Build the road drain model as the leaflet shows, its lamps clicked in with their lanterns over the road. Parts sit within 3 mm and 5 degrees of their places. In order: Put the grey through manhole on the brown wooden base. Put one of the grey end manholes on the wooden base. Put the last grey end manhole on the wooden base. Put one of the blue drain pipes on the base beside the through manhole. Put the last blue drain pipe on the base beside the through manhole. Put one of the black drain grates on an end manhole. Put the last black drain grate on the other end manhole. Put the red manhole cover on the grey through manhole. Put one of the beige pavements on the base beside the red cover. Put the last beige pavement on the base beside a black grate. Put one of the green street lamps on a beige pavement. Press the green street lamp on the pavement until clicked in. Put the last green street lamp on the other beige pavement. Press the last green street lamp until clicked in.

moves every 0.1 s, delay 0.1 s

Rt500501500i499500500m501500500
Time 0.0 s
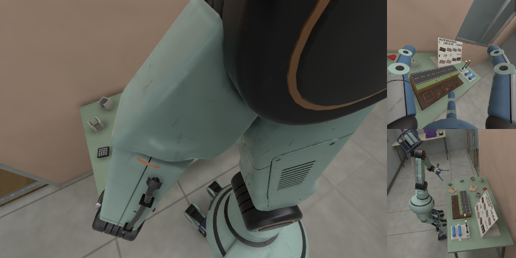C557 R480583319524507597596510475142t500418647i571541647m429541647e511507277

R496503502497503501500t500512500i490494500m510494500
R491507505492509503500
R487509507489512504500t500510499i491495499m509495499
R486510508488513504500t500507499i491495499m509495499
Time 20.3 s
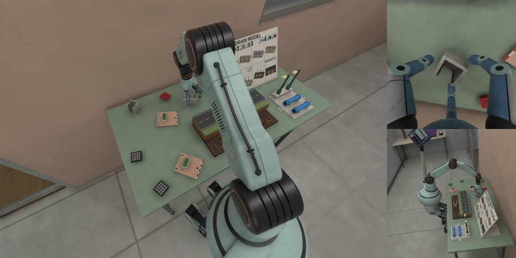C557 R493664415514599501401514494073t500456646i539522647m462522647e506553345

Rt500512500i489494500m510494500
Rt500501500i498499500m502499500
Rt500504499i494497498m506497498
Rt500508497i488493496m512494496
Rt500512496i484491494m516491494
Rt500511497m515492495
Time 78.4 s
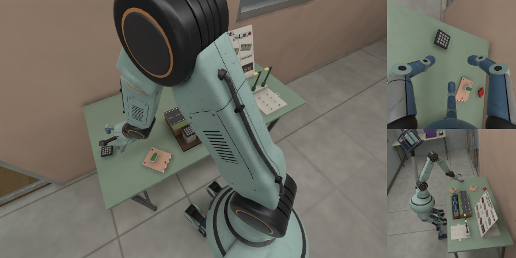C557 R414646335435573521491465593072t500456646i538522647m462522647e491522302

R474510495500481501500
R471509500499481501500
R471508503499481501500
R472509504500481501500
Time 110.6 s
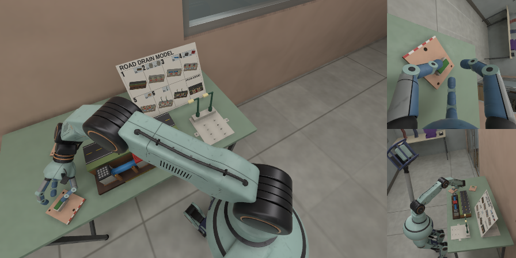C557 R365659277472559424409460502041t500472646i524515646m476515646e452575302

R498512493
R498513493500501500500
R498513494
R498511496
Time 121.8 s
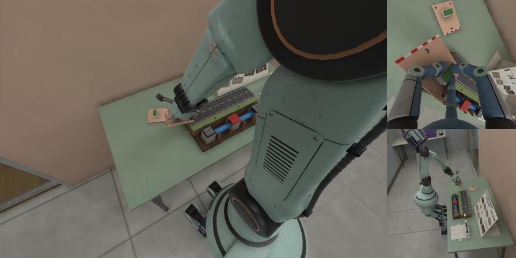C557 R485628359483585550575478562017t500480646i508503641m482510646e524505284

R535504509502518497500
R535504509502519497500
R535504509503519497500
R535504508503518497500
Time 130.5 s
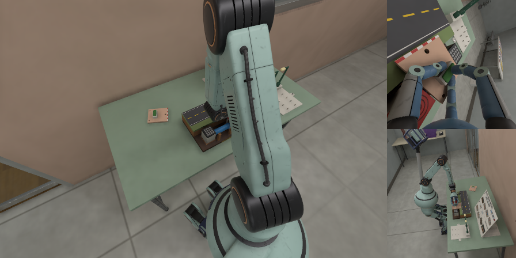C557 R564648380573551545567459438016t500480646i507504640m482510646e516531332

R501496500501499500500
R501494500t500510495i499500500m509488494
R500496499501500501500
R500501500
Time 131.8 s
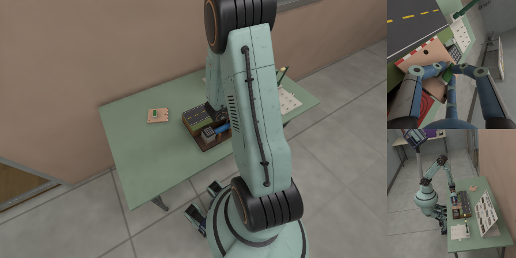C557 R564648380573551546567460438016t500480646i507504641m483510646e516531332

hold
R499498499502500500500
R499496498503501501500
R499495499503501501500
R499499500
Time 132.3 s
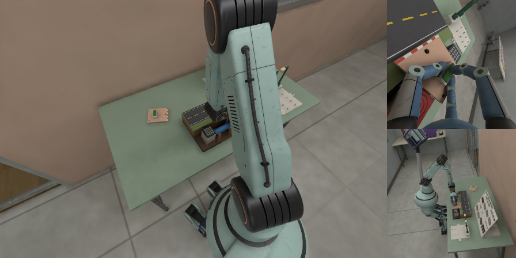C557 R564647380573551546567462436016t500480646i506504640m482510646e516530331

R499504500i499498499m509489495
R500506500
R500505500
R500505500
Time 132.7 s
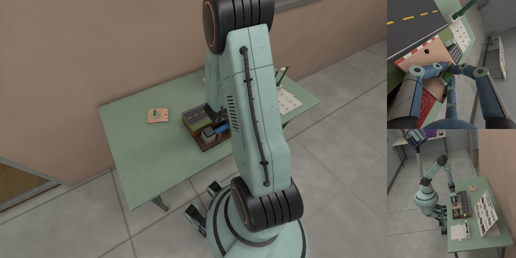C557 R564648380573550547567463436016t500481646i506504640m481510646e515531332

R500505500
R500504500
R500500500
hold
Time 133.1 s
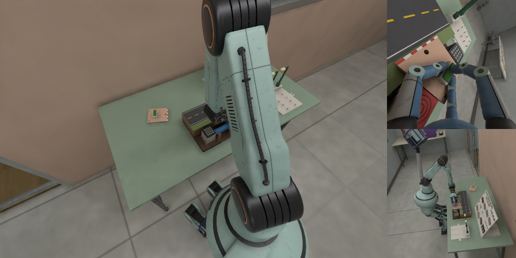C557 R564650380573550547567463436016t500480646i508503640m483511646e515533333

hold
Rt500511495i497499498
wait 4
Rt500510495m508490495
R500499500t500505498i498500499m503494498
R500498500t500499500i501500500m499500500
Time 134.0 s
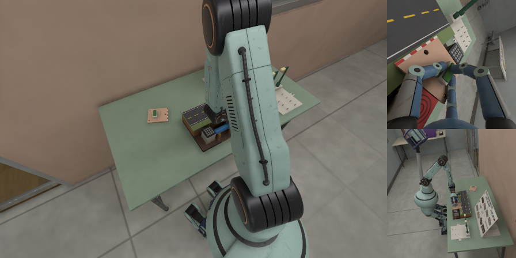C557 R564650380573550547567463436016t500480646i507503640m483511646e515533333

R500498500t500498500i502501500m498501500
Rt500496500i505502501m497502500
Rt500495500i508505503m496502500
Ri510507505m496502500
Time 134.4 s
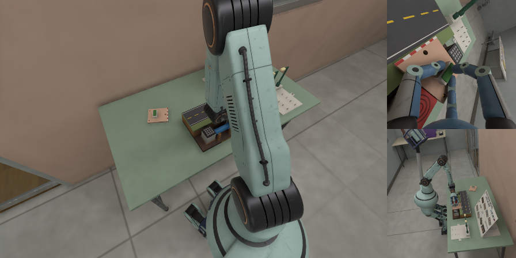C557 R564649380573550547567463436025t500476646i511505641m479513646e515532333

Ri510507505m498501500
Ri507505503m499500500
Ri505503502
hold
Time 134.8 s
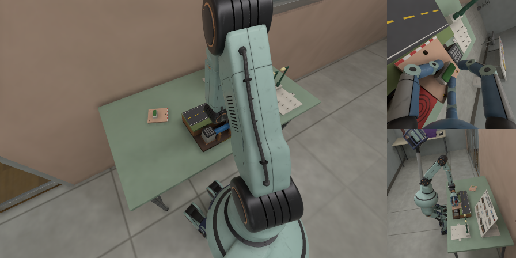C557 R564649380573550547567463436036t500473646i522513646m477514646e515532333

hold
R500488500
R497476500
R482478500500495500500
R465485500499490500500
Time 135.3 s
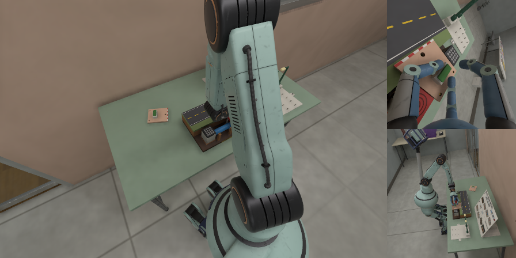C557 R562643380572550548568463436037t500473646i522513646m477513646e515526326

R454493500499487501500
R451498501499486501500t500498500i502501500m498501500
R450501501498486500500
R450502501498486500500
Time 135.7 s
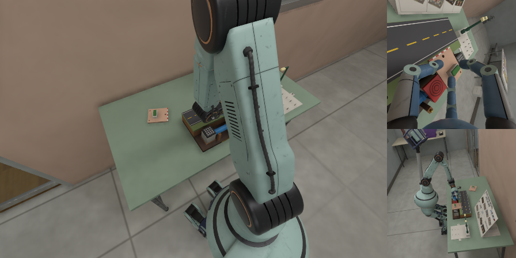C557 R545640380563552558578463449038t500473646i523513646m477514646e510524320

R449502501498486501500
R450503501498486501500
R450504502498486501500
R451504502499486501500
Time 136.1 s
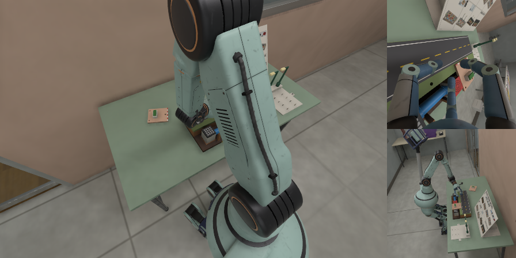C557 R519641380548554570587461470041t500472646i524514646m475514646e501524315

R451505501499486500500
R450505501498486500500
R451505502498486500500
R452506502498486500500
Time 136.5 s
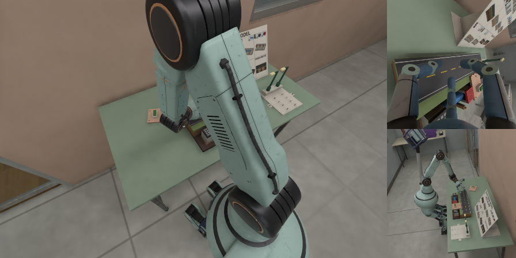C557 R499643381534555576591461487041t500471646i524514646m475514646e496525313

R451507502498486500500
R450506502498486501500
R451506502498486500500
R451507503499485500500
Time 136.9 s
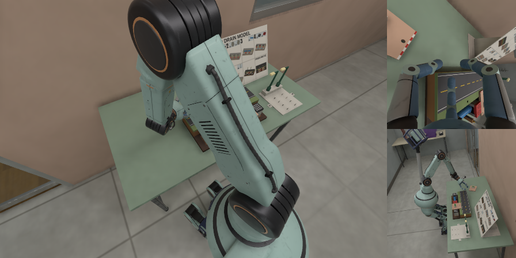C557 R477646382519557580592460507041t500471646i524514646m475514646e490528312

R451509504499485500500
R452510503498486500500
R455511504498487500500
R462512505499488500500
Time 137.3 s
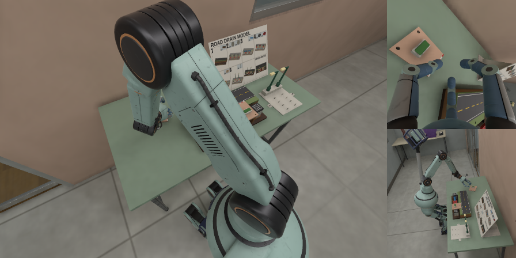C557 R452650383500559581587460529041t500471646i524514646m475514646e482534312

R475515507499492500500
R489517507499495500500
R497511505
hold
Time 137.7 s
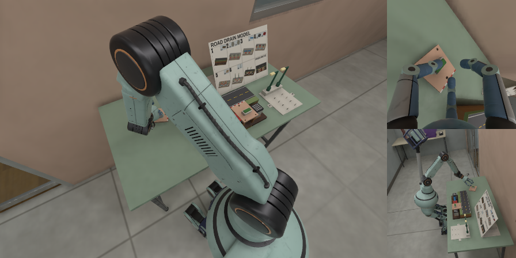C557 R443657385492560580583459539041t500471646i524514646m475514646e479540315

hold
hold
R500504502
R500509504
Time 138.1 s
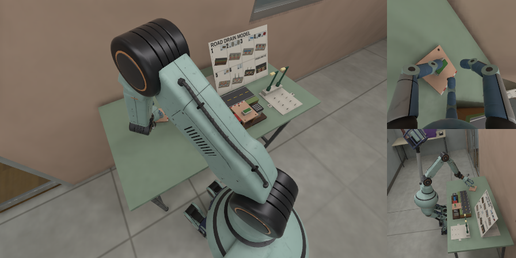C557 R443657386492560579583460539041t500471646i524514646m475514646e479540315

R499512505
R498514505
R499514505
R499512505
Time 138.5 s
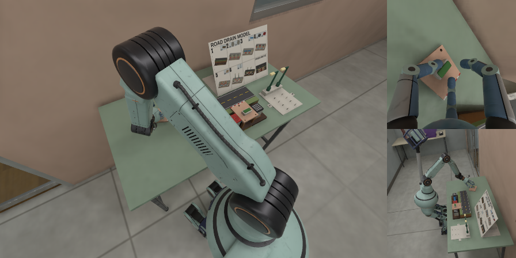C557 R442663388492560580583460539041t500471646i524514646m475514646e477545318

R500512505
R500509504
R500505502
R500502501
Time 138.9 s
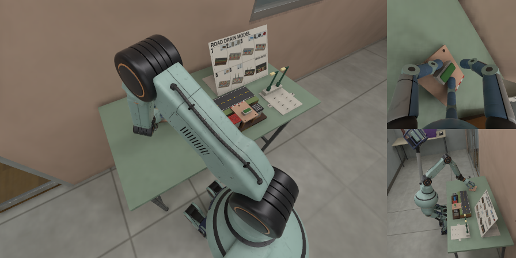C557 R442667390492560580583460539041t500472646i524514646m475514646e475549320

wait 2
Rt500505500i495497500m505497500
Rt500511500i490494500m510494500
Rt500511500i490494500m510494500
Rt500503500i498499500m502499500
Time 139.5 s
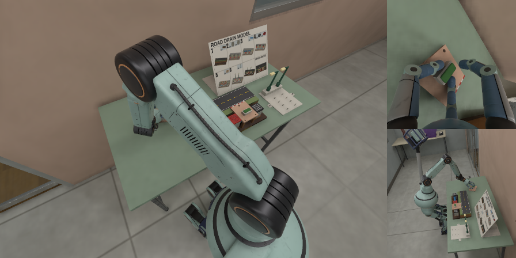C557 R442667390492560579583460539031t500477646i520512647m479512647e475549320

Rt500501498i498499498m503497497
Rt500505496i494496495m509493494
Rt500509495i489494493m513491492
Rm512493494
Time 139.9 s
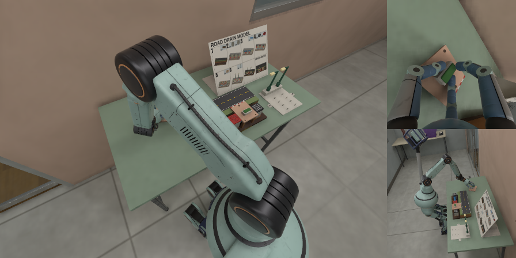C557 R442667390492560579583460539021t500480646i512507643m483511646e475549320

Rt500510496i494497497m512491494
Ri497498499m512490494
hold
R500497500t500508497i499499500m510491495
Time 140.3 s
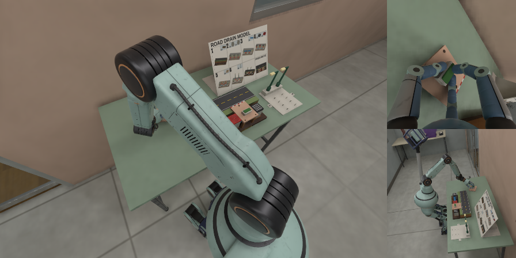C557 R442667390492560580583460539017t500481645i508505641m483511646e475549320

R500486499500497500500t500506498i501500501m507492496
R499474497500494501500
R497465491500489501500
R495459484500483500500t500508497i498499499m509491495
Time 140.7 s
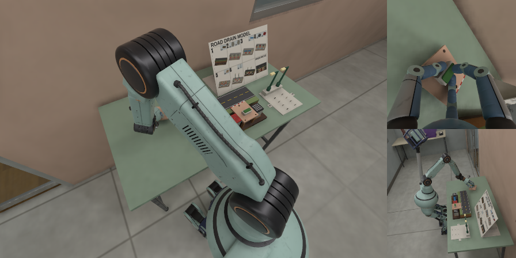C557 R442661389488560579581460543018t500480646i509505642m483511646e478544319

R493460479500481500500t500509496i496498498m510490494
R491461477500481500500t500510495i495498497m511489493
R489462475500481500500i496498498
R488463472499481500500t500510496
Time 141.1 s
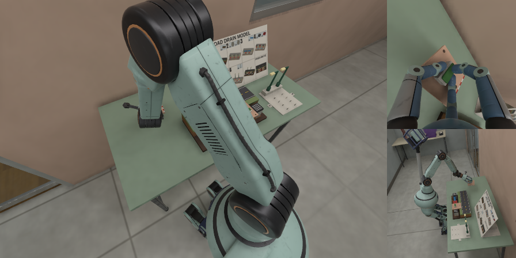C557 R438644381467560573567460562017t500480646i508504642m483511646e489528311

R488465471499481500500
R488467471500481500500
R487467470500480500500
R486467469499480500500
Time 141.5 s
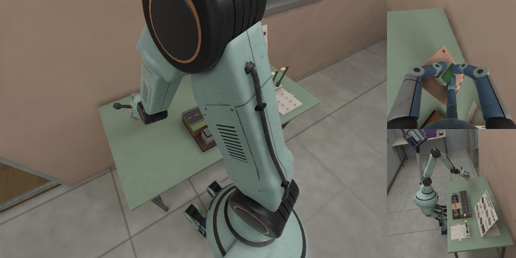C557 R433628368448560561547460579016t500480646i507504641m483511646e501517301

R486470470499481500500
R486471471499482500500
R487477474499485500500i498498499m511488493
R490483480500488500500
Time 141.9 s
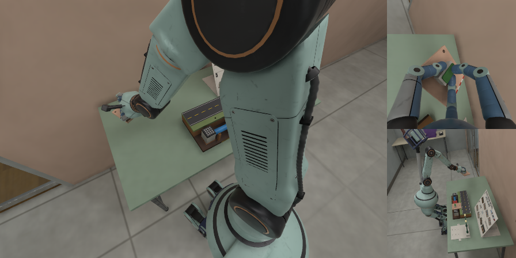C557 R426613353432560542521460589016t500480646i507504641m483511646e514509291

R494491489
hold
R499500500499499501500
hold
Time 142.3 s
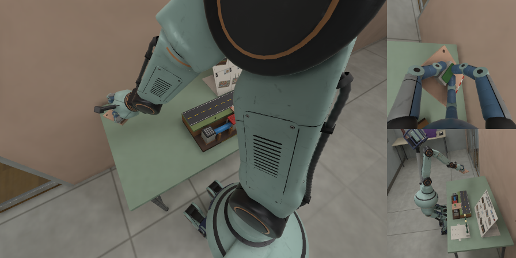C557 R424610349429560537514460591016t500480646i507504642m483510646e515508289

hold
hold
B500499500
B499496500
B499493500
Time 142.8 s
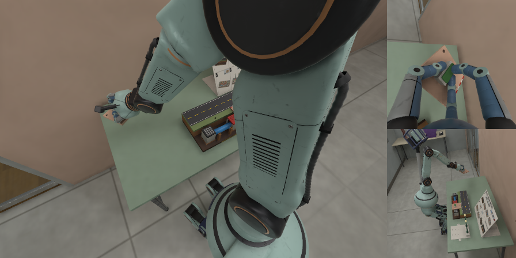C557 R424610349429560536513461591016t500480646i507504642m483510646e515508290

B499490500
B498488500
Rt500511495m510487493 B498485500
B497483500
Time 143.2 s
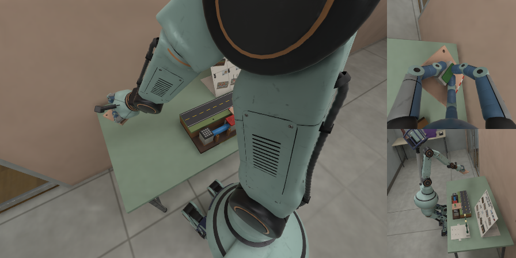C557 R424610349429560536513461591016t500480646i507504642m483510646e515508289

B497480500
B497478500
B497475500
B496473500
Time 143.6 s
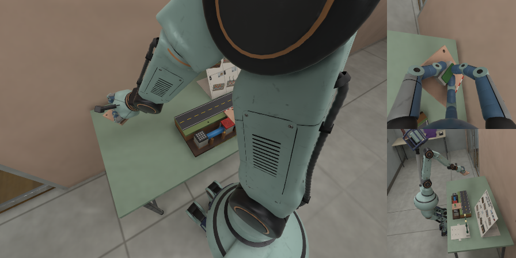C557 R424610349429560536513461591016t500480646i507504641m482510646e516508291

R501499500 B496472500
B496470500
B495468500
B495466500
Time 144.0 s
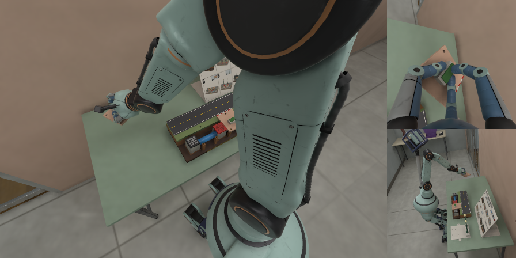C557 R424610349429560536513461591016t500480646i507504641m482510646e515508290

B495465500
B495464500
B494462500
Ri500498499 B494461500
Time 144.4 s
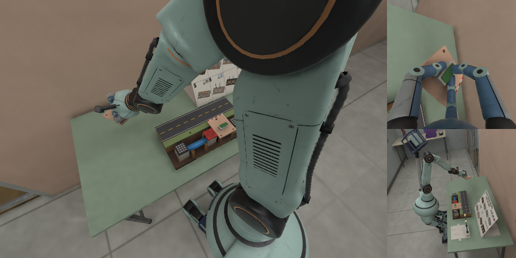C557 R424610348429560536513461591016t500480646i507504641m482510646e515508289

B494461500
B495462500
B495461500
B494460500
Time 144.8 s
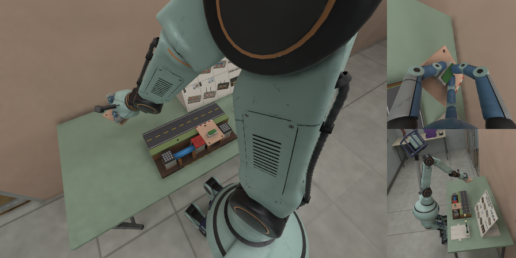C557 R424610349429560536513461591016t500480646i508503641m482510646e517508291

B494460501
B494460501
B494462500
B495463500
